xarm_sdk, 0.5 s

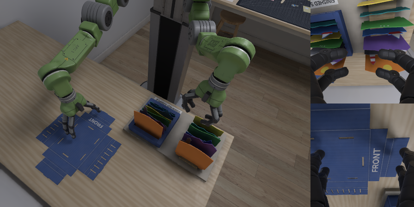R 626 -11 862, 0 15 -99, -100 -1 0, 126, tips 18 -74 147, 18 74 147, -18 74 147, -18 -74 147. L 421 384 1005, 24 -8 -97, 16 99 -5, 47, tips 18 32 131, 18 -31 131, -18 -31 131, -18 32 131. Base. Camera 811 417 1574, -50 -26 -82, -54 84 6
right.set_servo_cartesian([625.7, -11.3, 862.0, -179.7, 8.9, -89.2])
right.set_gripper_position(850)
right.move_thumb(18.4, -73.8, 146.7)
right.move_index(18.4, 73.7, 146.7)
right.move_middle(-18.4, 73.7, 146.7)
right.move_ring(-18.4, -73.7, 146.7)
left.set_servo_cartesian([420.9, 384.5, 1005.2, -177.3, 14.6, 171.4])
left.set_gripper_position(318)
left.move_thumb(18.4, 31.7, 131.0)
left.move_index(18.4, -31.4, 130.5)
left.move_middle(-18.4, -31.4, 130.5)
left.move_ring(-18.4, 32.0, 130.5)
base.move(0.0, 0.0, 0.0)

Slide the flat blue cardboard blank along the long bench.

right.set_servo_cartesian([626.3, -11.7, 840.6, -179.8, 8.9, -89.2])
left.set_servo_cartesian([430.8, 359.5, 1007.9, -177.3, 14.6, 171.4])
left.move_thumb(18.4, 31.5, 131.4)
left.move_index(18.4, -31.7, 130.6)
left.move_middle(-18.4, -31.7, 130.6)
left.move_ring(-18.4, 31.7, 130.6)
base.move(0.1, 0.0, 0.0)
